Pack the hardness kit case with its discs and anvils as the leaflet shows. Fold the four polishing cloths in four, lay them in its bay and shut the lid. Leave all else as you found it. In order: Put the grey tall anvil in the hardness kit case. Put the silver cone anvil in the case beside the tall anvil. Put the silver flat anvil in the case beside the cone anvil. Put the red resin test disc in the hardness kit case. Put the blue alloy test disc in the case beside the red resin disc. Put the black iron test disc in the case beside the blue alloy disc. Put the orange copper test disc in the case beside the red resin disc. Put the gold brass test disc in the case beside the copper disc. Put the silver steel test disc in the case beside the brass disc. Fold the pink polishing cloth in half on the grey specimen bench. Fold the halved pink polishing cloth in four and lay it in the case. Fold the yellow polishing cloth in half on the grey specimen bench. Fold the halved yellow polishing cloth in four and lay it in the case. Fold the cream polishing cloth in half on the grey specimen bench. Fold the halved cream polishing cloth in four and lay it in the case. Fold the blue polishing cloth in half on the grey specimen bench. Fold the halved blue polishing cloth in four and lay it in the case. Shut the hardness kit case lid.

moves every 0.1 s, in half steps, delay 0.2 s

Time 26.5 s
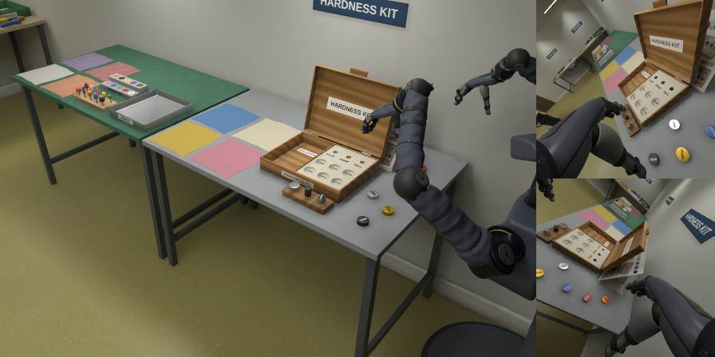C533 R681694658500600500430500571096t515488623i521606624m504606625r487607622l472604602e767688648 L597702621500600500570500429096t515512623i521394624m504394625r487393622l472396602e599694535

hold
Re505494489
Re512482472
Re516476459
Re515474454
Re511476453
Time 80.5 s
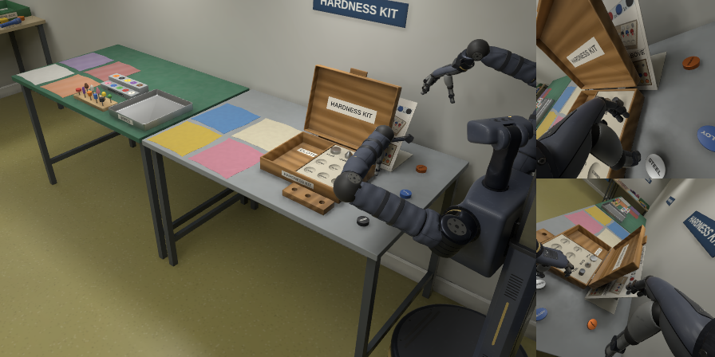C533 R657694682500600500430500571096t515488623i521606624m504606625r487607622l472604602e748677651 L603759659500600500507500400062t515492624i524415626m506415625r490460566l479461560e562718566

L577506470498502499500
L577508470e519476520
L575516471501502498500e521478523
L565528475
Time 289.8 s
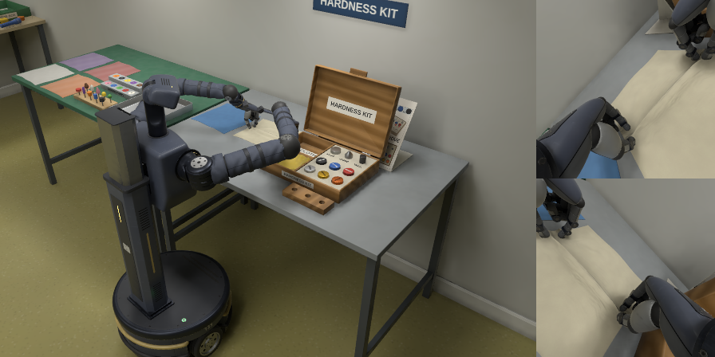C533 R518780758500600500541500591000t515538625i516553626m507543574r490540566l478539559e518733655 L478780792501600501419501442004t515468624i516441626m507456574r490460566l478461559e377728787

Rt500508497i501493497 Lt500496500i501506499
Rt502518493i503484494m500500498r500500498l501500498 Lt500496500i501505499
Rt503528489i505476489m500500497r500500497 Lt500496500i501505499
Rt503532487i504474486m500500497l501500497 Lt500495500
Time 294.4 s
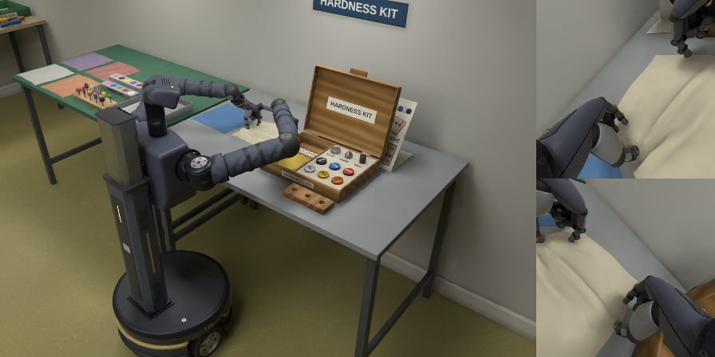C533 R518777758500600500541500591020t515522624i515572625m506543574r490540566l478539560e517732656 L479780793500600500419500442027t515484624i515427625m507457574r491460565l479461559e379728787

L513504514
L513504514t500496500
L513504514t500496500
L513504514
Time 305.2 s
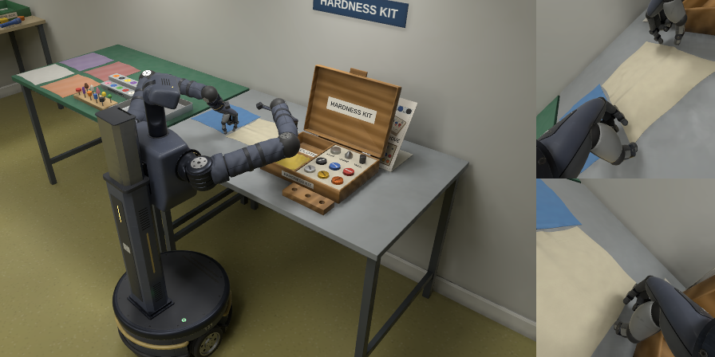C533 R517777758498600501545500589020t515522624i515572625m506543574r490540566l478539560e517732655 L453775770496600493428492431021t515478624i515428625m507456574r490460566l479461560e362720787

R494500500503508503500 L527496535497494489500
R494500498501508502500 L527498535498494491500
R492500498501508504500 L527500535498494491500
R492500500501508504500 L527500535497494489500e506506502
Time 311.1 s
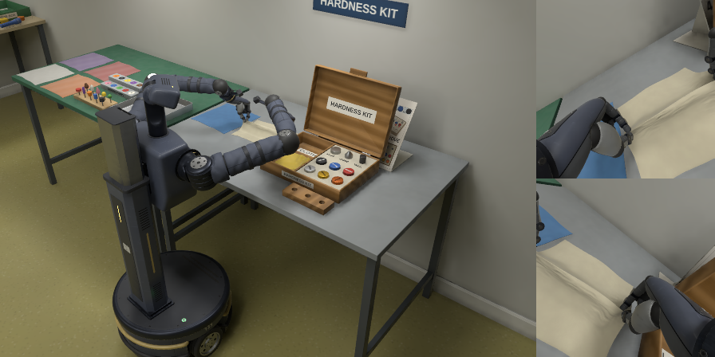C533 R513772758493600505558500581000t509544622i517554624m507545563r490543556l478542551e517729656 L470772790515598488436501423000t515460622i517446624m507455563r490457556l478458551e367725788

R500498500
hold
hold
R500494500 L498494499
R500486500 L499486502
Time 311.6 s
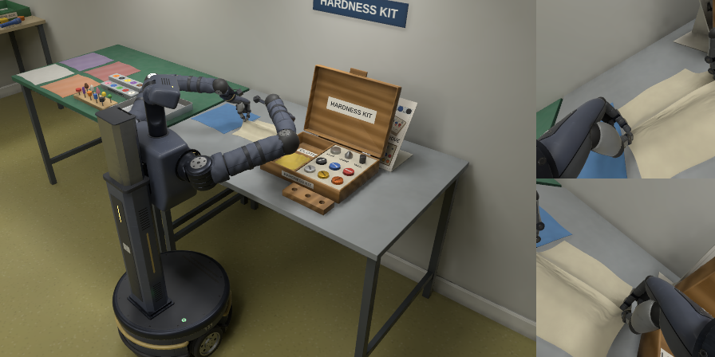C533 R513771758493600505558500581000t509544622i517554624m507545563r490543556l478542551e517729656 L470771790515598489436501423000t515460622i517446624m507455563r490457556l478458551e367724788

R501474498500502500500 L499476502
R499468498 L500468500
R499462498500502500500 L500460500
R499458498500504500500 L501458502500502500500
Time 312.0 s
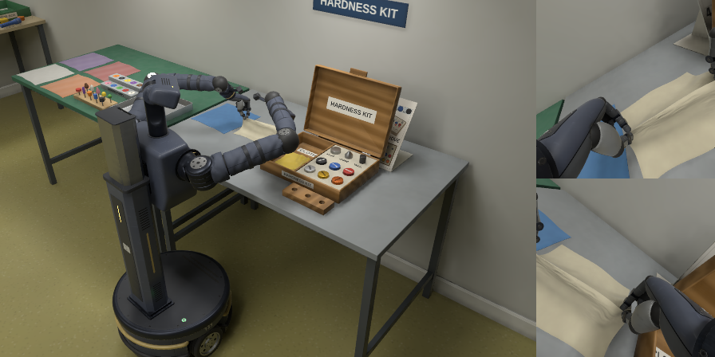C533 R513767758493600505559500581000t509544622i517554624m507545563r490543556l478542551e516727656 L470767790515598488436501423000t515460622i517446624m507455563r490457556l478458551e367724788

R499456498 L501458502
R498458499500502500500e491476502 L500458500
R498458499500502500500e491474502 L500456500e503478490
R499458498 L500456500e503478490
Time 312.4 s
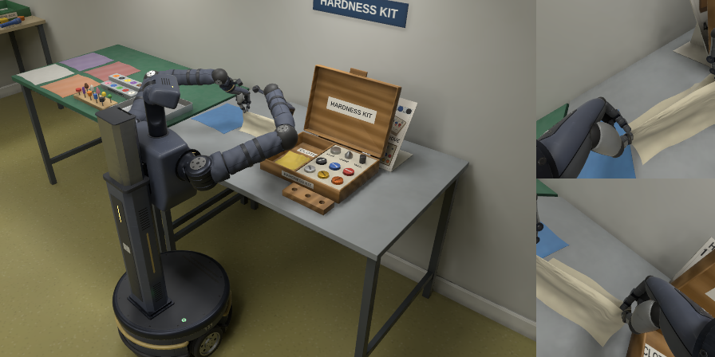C533 R512758757493600505560500580000t509544622i517554624m507545563r490543556l478542551e515724656 L471758791515598488436500424000t515460622i517446624m507455563r490457556l478458551e367721787

R499460498500502500500 L501460502e504482493
R498464499 L501466502498502499500e504486495
R500472500500502500500 L501474502e504488495
R500482500500502500500 L500482500e503494497
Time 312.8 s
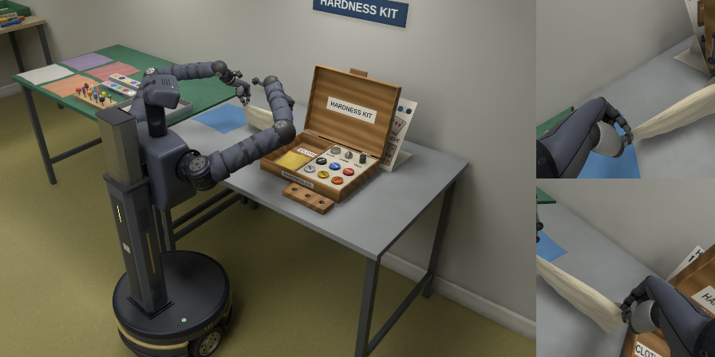C533 R512750757493600505562500579000t509544622i517554624m507545563r490543556l478542551e513719657 L471749791515598488435501424000t515460622i517446624m507455563r490457556l478458551e368717785

R501492498 L500490500
hold
hold
hold
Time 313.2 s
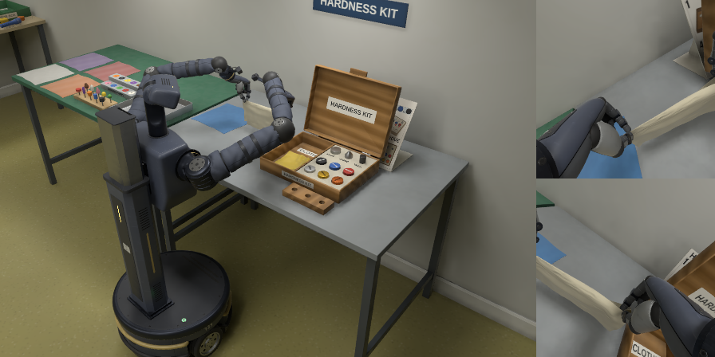C533 R512746757493600505562500578000t509544622i517554624m507545563r490543556l478542551e512717657 L471746791515598487435500424000t515460622i517446624m507455563r490457556l478458551e368715785

hold
hold
hold
hold
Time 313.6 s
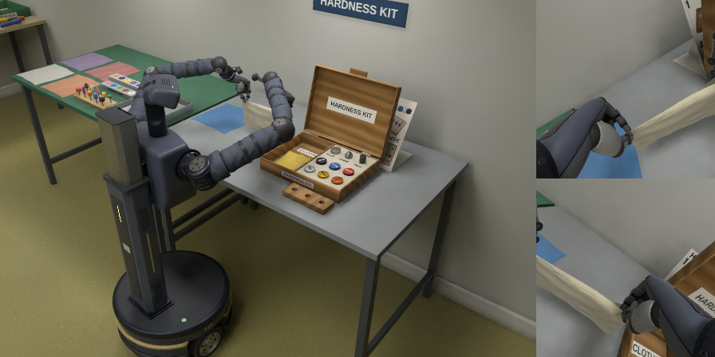C533 R512746757493600505562500578000t509544622i517554624m507545563r490543556l478542551e512717657 L471746791515598487435500424000t515460622i517446624m507455563r490457556l478458551e368715785

hold
hold
hold
hold
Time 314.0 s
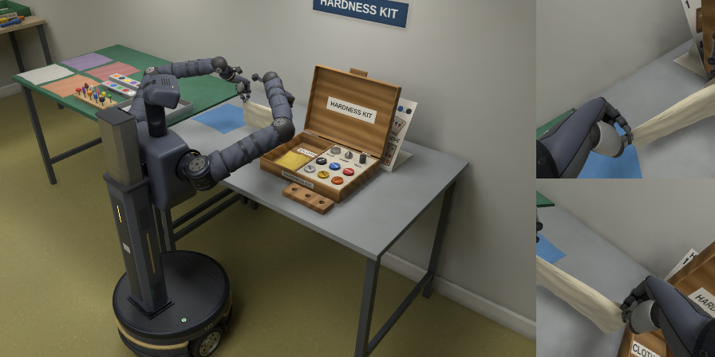C533 R512746757493600505562500578000t509544622i517554624m507545563r490543556l478542551e512717657 L471746791515598487435500424000t515460622i517446624m507455563r490457556l478458551e368715785

hold
hold
hold
hold
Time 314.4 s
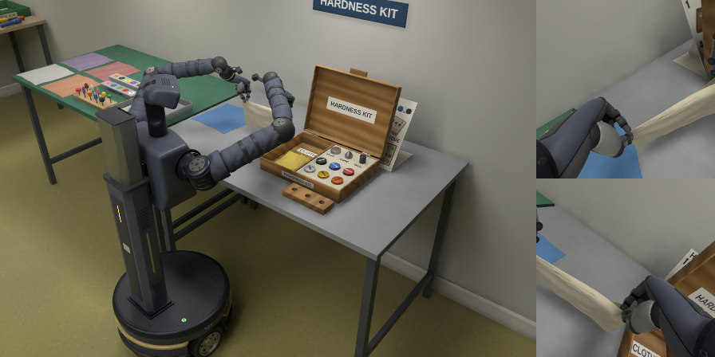C533 R512746757493600505562500578000t509544622i517554624m507545563r490543556l478542551e512717657 L471746791515598487435500424000t515460622i517446624m507455563r490457556l478458551e368715785

hold
R499504498 L497504497502500501500
R495508495 L495510495
R492516491501500498500 L492516491
R491522487502498499500 L491520489502502499500
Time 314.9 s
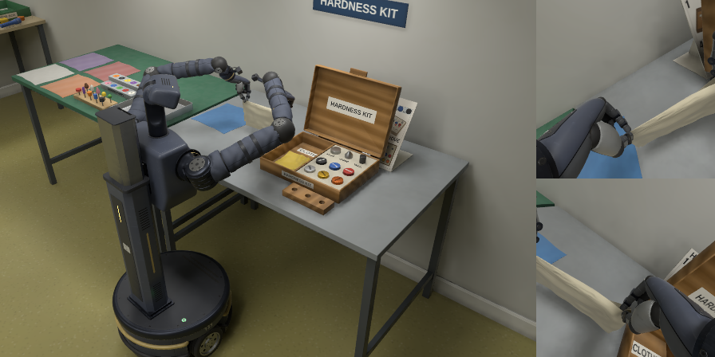C533 R512747757493600505562500578000t509544622i517554624m507545563r490543556l478542551e512717657 L471747791515598488435500424000t515460622i517446624m507455563r490457556l478458551e368715785

R490526485502498499500 L487524486504502499500
R486526484502498499500 L486528484
R484526483502498499500 L485528481502502499500
R483526480503498497500 L483526480504502499500
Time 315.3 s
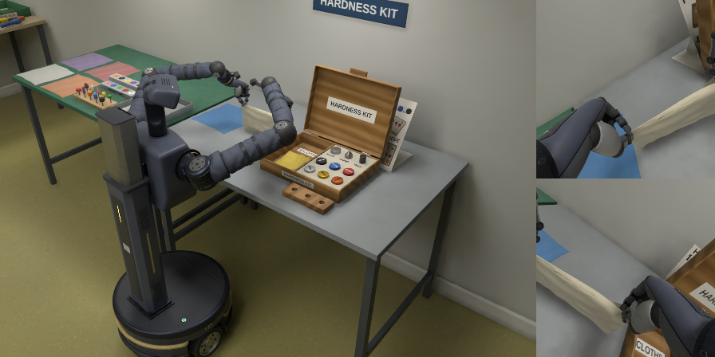C533 R510751754494600507561498579000t509544622i517554624m507545563r490543556l478542551e514719654 L469751789515598490434502425000t515460622i517446624m507455563r490457556l478458551e365716786

R483524479503500497500 L483524480505502497500
R483522479505500497500 L483522479505502497500
R481522478505498497500 L481522478505500497500
R481522478505498497500 L481522478505500497500
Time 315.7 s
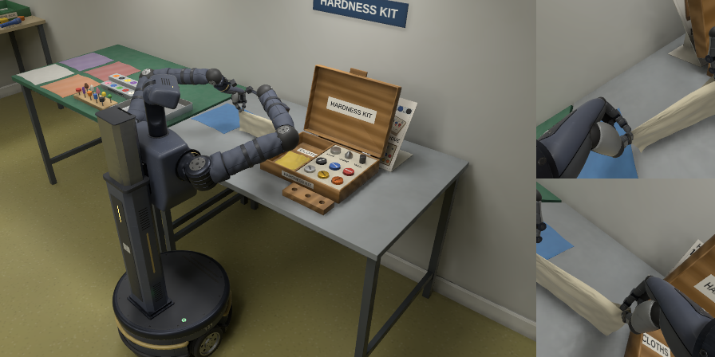C533 R506757750496600509561495579000t509544622i517553624m507545563r490543556l478542551e516722649 L466757784516598492433505426000t515460622i517446624m507455563r490457556l478458551e362719787

R482520476505500497500 L481520478505502497500
R482520476503500497500e504502478 L481520478505502497500e484500499
R481520478503498497500e502498480 L479522477505500497500
R481520478505498497500e504506480 L479520477505500497500
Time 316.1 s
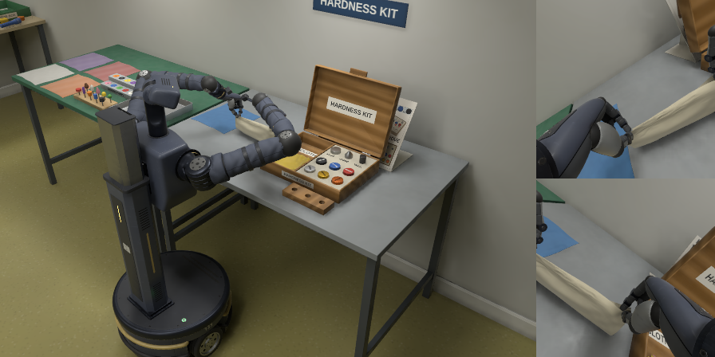C533 R503761746499599513560490579000t509543622i517553624m507545563r490543556l478542551e518724644 L462761780519598496433510426000t515459622i517446624m507455563r490457556l478458551e358720787

R482520476505500497500 L481520478
R482522476503500497500 L481520478502502499500
R481520478503500497500 L481520478505502497500
R479520477503498497500 L479520477505500497500
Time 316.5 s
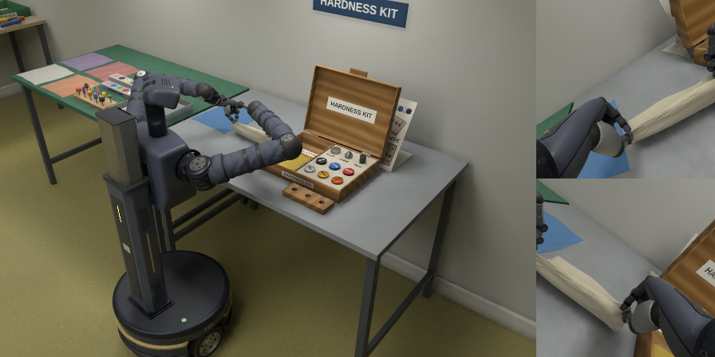C533 R499766741501599517559486579000t509543622i517553624m507545563r490543556l478542551e519725640 L458766775520598499433513427000t515459622i517446624m507455563r490457556l478458551e355721788

R480520476503498497500 L480520476503500497500
R482520476503500497500 L480520476503500497500
R482518476503500497500 L479520477505500497500
R480518476504500499500 L479518477
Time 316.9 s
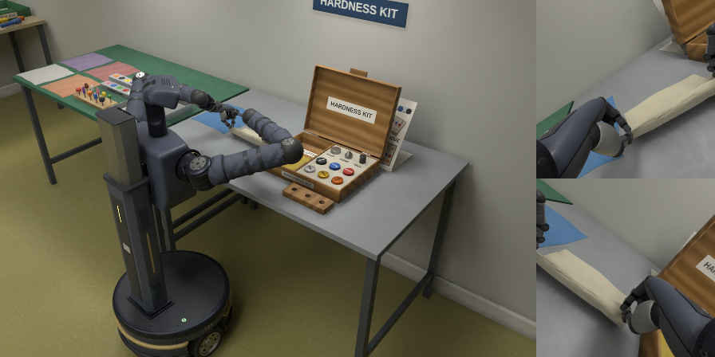C533 R494771735504598519558482580000t509543622i517553624m507545563r490543556l478542551e520728636 L453771769523597502433518428000t515459622i517446624m507455563r490457556l478458551e353723788

R480518476504498499500 L482518476502502499500
R481518478503498497500 L481518478505502497500e498502499
R483518479503500497500 L481518480
R483516480502500499500e500502494 L483516480502500499500
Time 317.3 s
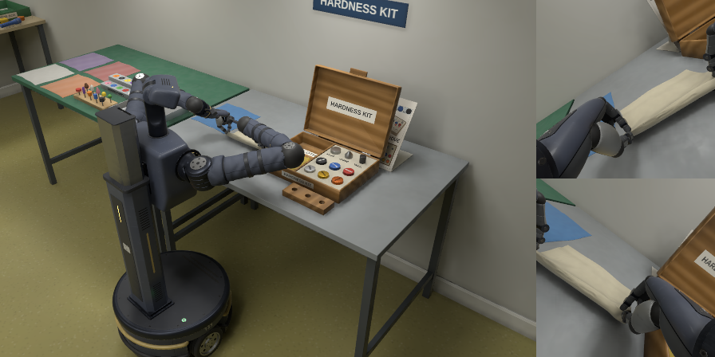C533 R490775731505597522557479579000t509543622i517553624m507545563r490543556l478542551e520730633 L449774765525597505433521429000t515459622i517446624m507455563r490457556l478458551e353725789

R487512486 L488514484502500499500
R493508490501500498500 L493508490
hold
L498500499
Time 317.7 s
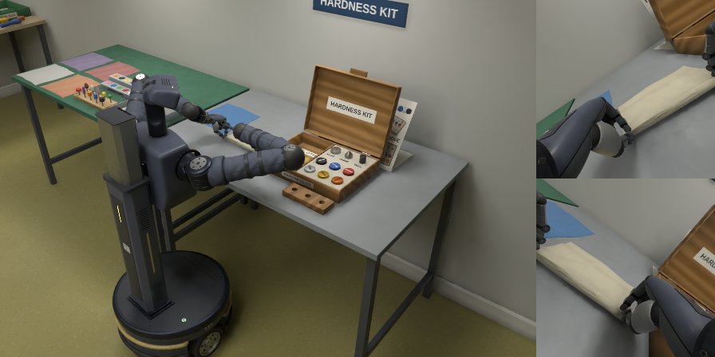C533 R487778727506597524557476579000t509543622i517553624m507545563r490543556l478542551e521731632 L446778761526596507433524429000t515459622i517446624m507455563r490457556l478458551e353725789

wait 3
Rt508509496i502488494m500500502r500499502l500499501 Lt501490496i502511495m500500502r500501502l501501501
Rt506492501i499505500m500499507r500499504l501498505 Lt500506501i500495500m500501503r500502505l500501502
Rt506480502i498517501r501497507 Lt500518502i499484502m499501509r500504507l501502507
Rt507478503i498520502m499499508r500498507 Lt500520502i499481502m500501506r500502507
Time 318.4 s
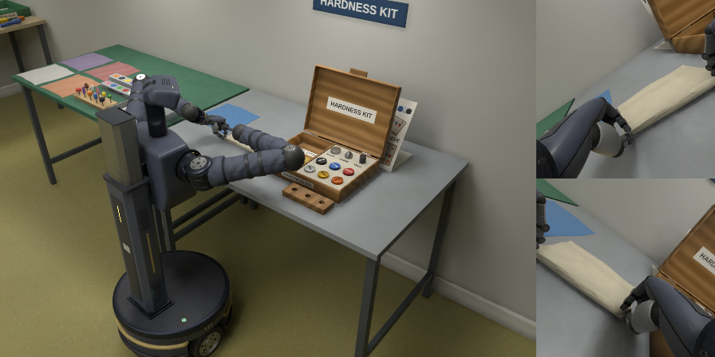C533 R487778726507597524557476579000t509543622i517553624m507545563r490543556l478542551e521732632 L446778760526596507433524430000t515459622i517446624m507455563r490457556l478458551e353726789

Rt502485502r500499505l500500502 Li499487501m500500503
Rt500494501i499505500r500500502l500500502 Lt500505500m500500502r500499503l500500502
Rm500501502r500500502 Lt500501500m500500504r500500502
Rt500501500i500499500l500500502
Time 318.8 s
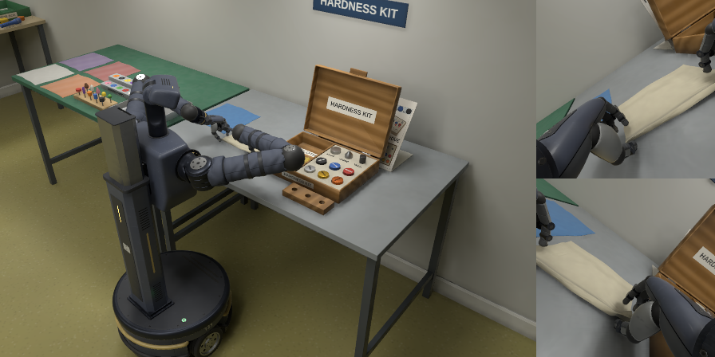C533 R487778726507597524557476579020t516522624i515572626m506543573r490540564l478540556e521732632 L446778760526596507433524430020t515478624i516428625m507456570r490460564l479461558e353726789

Rm500500501
hold
R500498500l501499501 L500498500
hold
R500496500 L500496500
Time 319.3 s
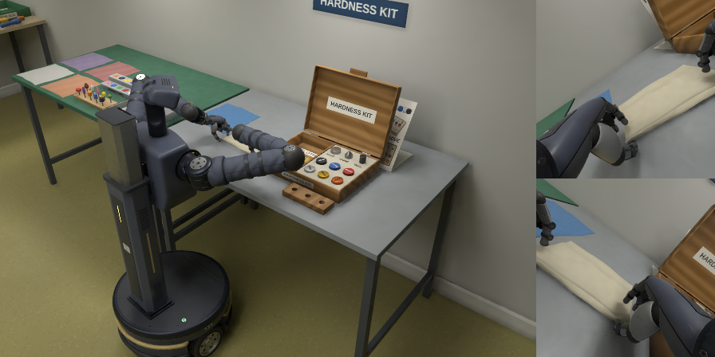C533 R487778726507597524557476579021t515522625i515572626m506543574r490540566l478540559e521731632 L446778760526596507433524430022t515479624i515427625m507456574r490460566l479460559e353726789

R498496499 L500496500
R500496500 L500496500
R500496500
L500498500
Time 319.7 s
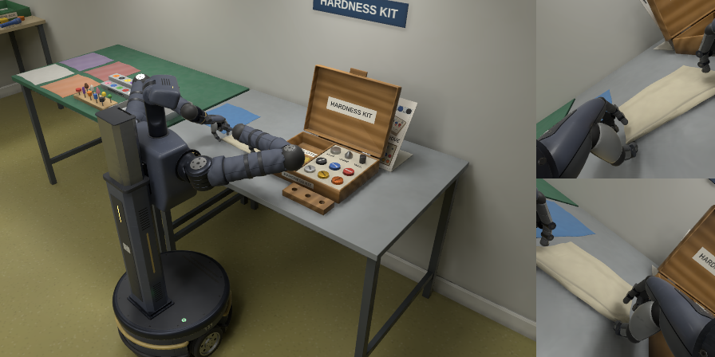C533 R487778726507597524557476579021t515522625i515572626m506543574r490540566l479539560e521731632 L446778760526596507433524430022t515479624i515427625m507456574r490460566l479460559e353725789

R500498500 L500498500
R500498500 L500498500
L500498500
R500498500
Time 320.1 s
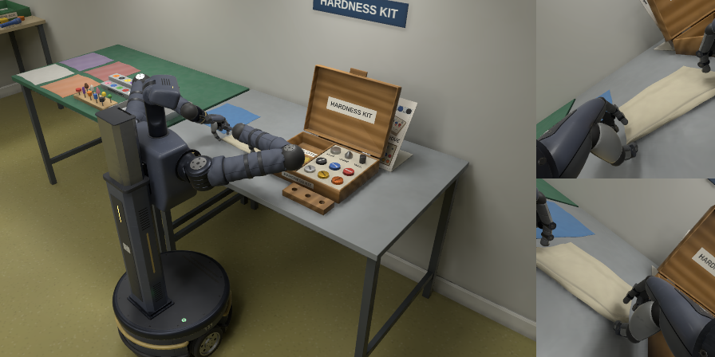C533 R487777726507597524557476579021t515522625i515572626m506543574r490540566l479539560e521731632 L446777760526596507433524430022t515479624i515427625m507456574r490460566l479460559e353725789

hold
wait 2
R500496500 L500496500
R499492502 L502492501
R501486504 L504486501
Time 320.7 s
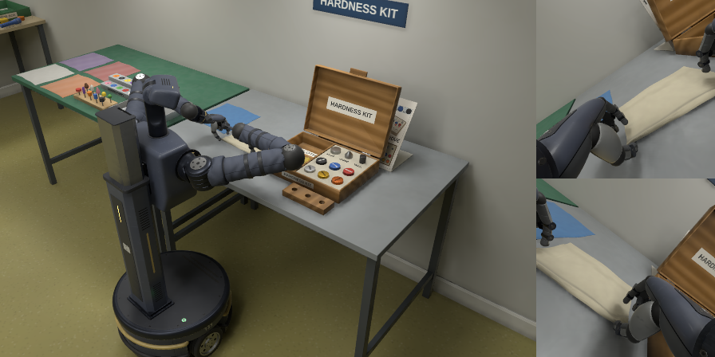C533 R487777726507597524557476579021t515522625i515572626m506543574r490540566l479539560e520731632 L446777760526596507433524430022t515479624i515427625m507456574r490460566l479460559e353725789

R501484504 L506484502
R504486509 L509484507
R506490514 L514488510
R506494516 L519494514
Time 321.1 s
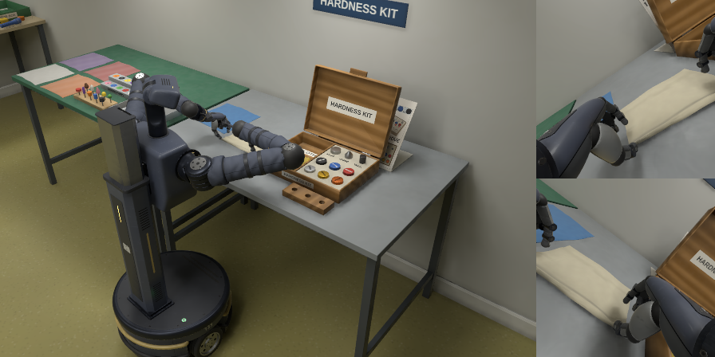C533 R487774727507597524557476579021t515522625i515572626m506543574r490540566l479539560e520730632 L446774761526596507433524430022t515479624i515427625m507456574r490460566l479460559e353724788

R508498517 L518500516
R508502515 L518502516
R506504514 L516502515e506498500
R505510512 L513508512e509498498
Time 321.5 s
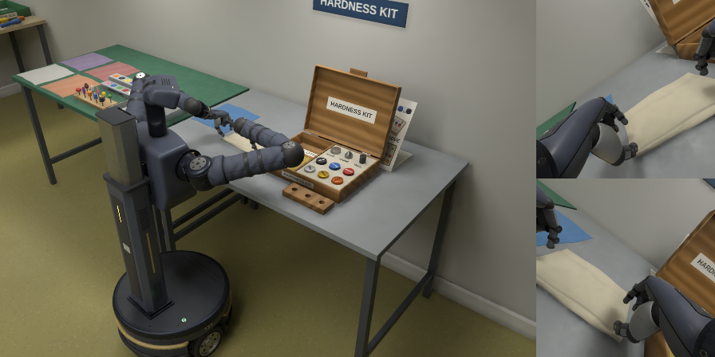C533 R488773730507597524557476579021t515522625i515572626m506543574r490540566l479539560e520729634 L450773764526596507433524430022t515479624i515427625m507456574r490460566l479460559e354724788

R504516509 L510514507
R503518505 L505518504
R502518501 L502518501
R500516500 L500514500
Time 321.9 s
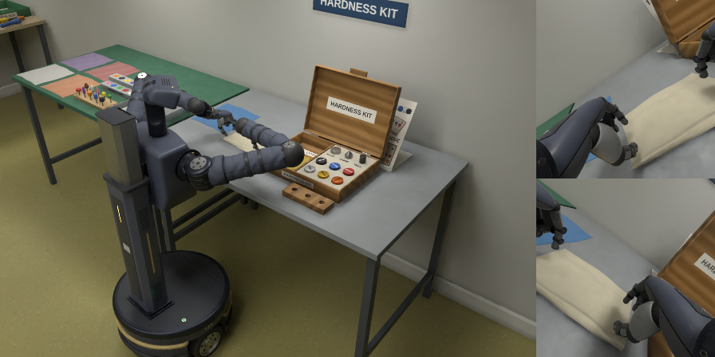C533 R489775733507597524557476579021t515522625i515572626m506543574r490540566l479539560e520730636 L453775766526596507433524430022t515479624i515427625m507456574r490460566l479460559e355724789

R498510499 L500510500
R498504499
hold
hold
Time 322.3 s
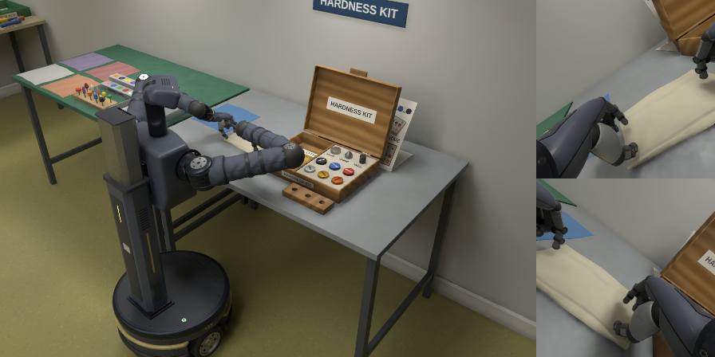C533 R490778733507597524557476579021t515522625i515572626m506543574r490540566l479539560e521732637 L453778766526596507433524430022t515479624i515427625m507456574r490460566l479460559e356726789

R501500498 L499500498
R499500498
R497500497e501496496 L497500497
R495500495e499492498 L497498497
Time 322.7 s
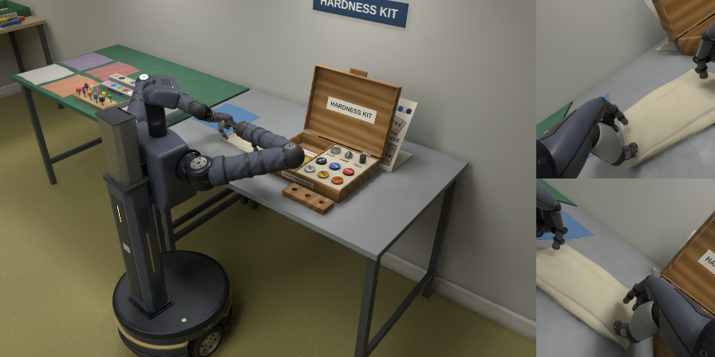C533 R489779733507597524557476579021t515522625i515572626m506543574r490540566l479539560e521732637 L453778766526596507433524430022t515479624i515427625m507456574r490460566l479460559e356726789

R494498492 L495498496
R494500492 L495500495
R493500494 L495500495
R493500494 L495500495
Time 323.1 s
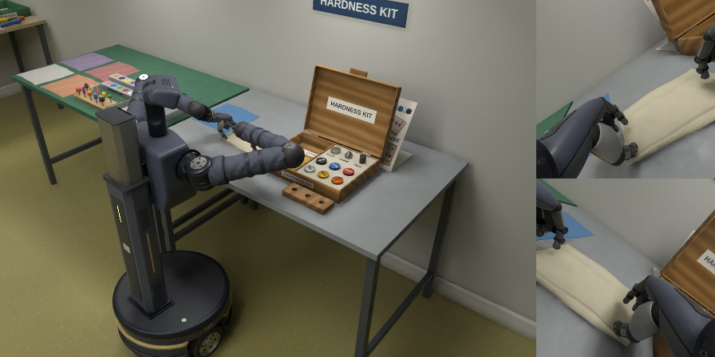C533 R488778732507597524557476579021t515522625i515572626m506543574r490540566l479539560e520731636 L452778765526596507433524430022t515479624i515427625m507456574r490460566l479460559e356726789

R494500492 L495500495
R496500493 L497500495
R495500495 L497500497
L499500498
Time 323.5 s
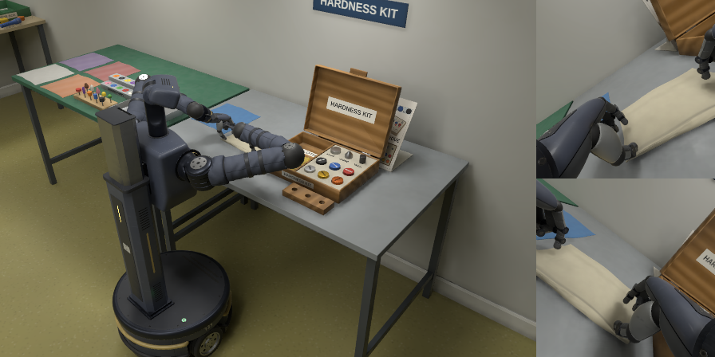C533 R487778730507597524557476579021t515522625i515572626m506543574r490540566l479539560e521731636 L451778764526596507433524430022t515479624i515427625m507456574r490460566l479460559e356726789

hold
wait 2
R500496500 L500496500
R500490500 L500492500
R502484501499500502500 L499486502
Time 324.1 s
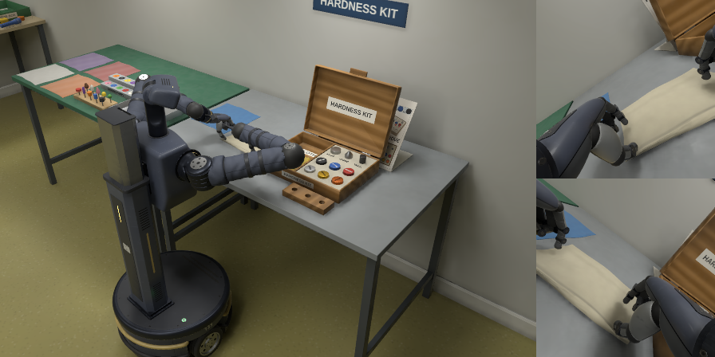C533 R487779730507597524557476579021t515522625i515572626m506543574r490540566l479539560e521731635 L451778764526596507433524430022t515479624i515427625m507456574r490460566l479460559e356726789

R502482501 L499482502498500501500
R499482496495502505500 L497484497494502507500
R495486490491504510500 L492486491491502510500
R492492485490506514500 L489492487488504511500
